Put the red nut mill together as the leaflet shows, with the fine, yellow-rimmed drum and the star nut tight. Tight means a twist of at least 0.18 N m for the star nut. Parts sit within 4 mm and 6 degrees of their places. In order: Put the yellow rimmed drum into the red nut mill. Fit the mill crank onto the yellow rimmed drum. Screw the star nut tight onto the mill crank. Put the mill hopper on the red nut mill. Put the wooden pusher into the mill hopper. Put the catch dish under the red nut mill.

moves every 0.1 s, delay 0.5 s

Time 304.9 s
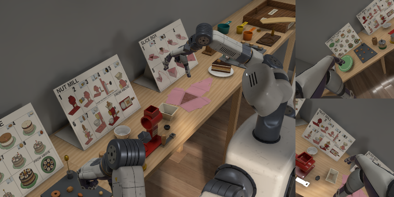C533 R533698614500600500419500559096t515490624i524601625m506604625r490540566l478539559e627687600 L466689433502600503581500441096t515510624i523397625m506396625r490460566l478461559e497697358

R468525442499495500500t500507500i500497500m500496500r500500499e455505495 L485500525531507479500t500491500i500505500m500506500r500500498l500500499
R468527441500495500500t500498500i500502500m500499500r500500501e451508492 L484501529531509479500t500508499i500498499m500497500r500500501l500500501
R468528443500495500500e452509490 L484502531530510479500
R472527451500495500500e459508489 L485502530525510481500
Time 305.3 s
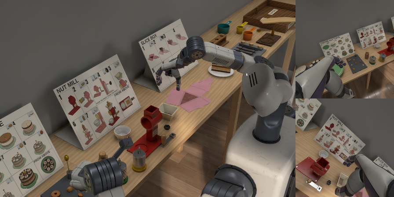C533 R521706594500600500415500553075t515501624i524590625m506593625r490540566l478539559e617689601 L464688438524589538579505439079t515500625i524406626m506406625r490460566l478461559e499709358

R476525458500496500500 L488502529522510483500e487490506
R480523464500497500500 L489501528519510485500e483496512
R484523469499497500500 L490502527518510485500e479513523
R486522475499497501500 L490502528517511486500e476534537
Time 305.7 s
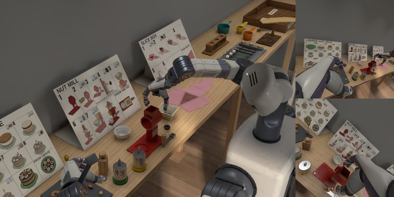C533 R507716570500600500412500547067t515507624i524588625m506590625r490540566l478539559e599691600 L459687450552555566575509434067t515492625i523410626m506411625r490460565l479461558e500715359

R488522479500497501500 L490504531516512486500e476544548
R492520485 L490504540517516484500e474547565
R495517491500498500500 L489505550518521482500e474548587
R498511497 L491507561515527481500e476543608
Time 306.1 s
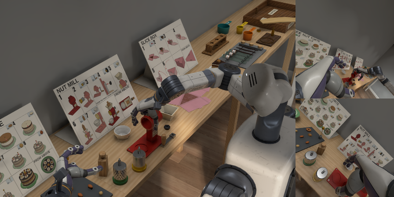C533 R497727553501600500409500542071t515503624i524590625m506590625r490540566l478539559e582694595 L454686461571517568567512427078t515500624i523407625m506406625r490460566l479461559e495713363

R499506500 L494509568509530481500e484529616
L500512568499530483500e491509605
L507514565489529485500e494492582
L512515553478524487500e494485547
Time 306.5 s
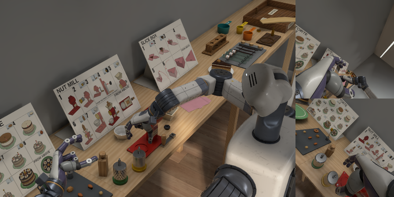C533 R492735543500600500408500538071t515503624i524590625m506590625r490540566l478539559e575698591 L451686474583486554556517419078t515500624i523407625m506406625r490460566l479461559e485729382

R501499499 L514516543471519489500e493484521
L514516532467513490500
L515516525464509491500
L516515518463505492500
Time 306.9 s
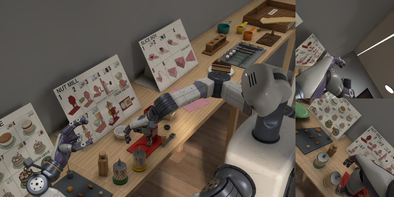C533 R491739543500600500407500537071t515503624i524590625m506590625r490540566l478539559e575700591 L449689498589458516525517405078t515500624i523407625m506406625r490460566l479461559e478741426

L516513514463502493500
L516512511463499493500
L516510508463497493500
L516510506463495494500
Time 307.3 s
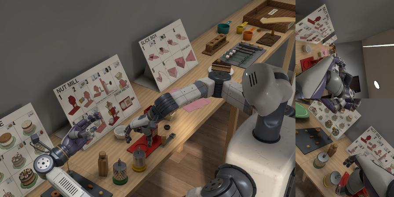C533 R491738543500600500407500537071t515503624i524590625m506590625r490540566l478539559e575700591 L454694517584447508496479402078t515500624i523407625m506406625r490460566l479461559e476735439

L516509504462493494500
L514507502463491495500
L513506501464489496500
L511503500467489497500
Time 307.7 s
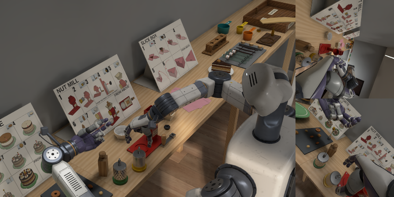C533 R491738543500600500407500537071t515503624i524590625m506590625r490540566l478539559e575700591 L461700524580449532488434426078t515500624i523407625m506406625r490460566l479461559e474733431

L508502500472490498500
L505500500479492499500e493477499
L502500500486495500500
L501499500493497500500
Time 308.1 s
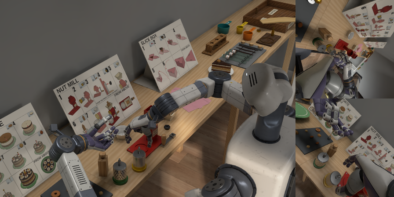C533 R491738543500600500407500537071t515503624i524590625m506590625r490540566l478539559e575700591 L467704527572468562486406468078t515500624i523407625m506406625r490460566l479461559e470725422

hold
L500500500
hold
hold
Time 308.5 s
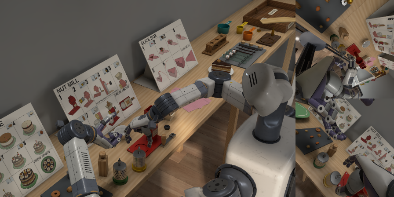C533 R491738543500600500407500537071t515503624i524590625m506590625r490540566l478539559e575700591 L470707528561495579486401504078t515500624i523407625m506406625r490460566l479461559e466714419

hold
hold
hold
L501500501
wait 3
R500508500
R500516500
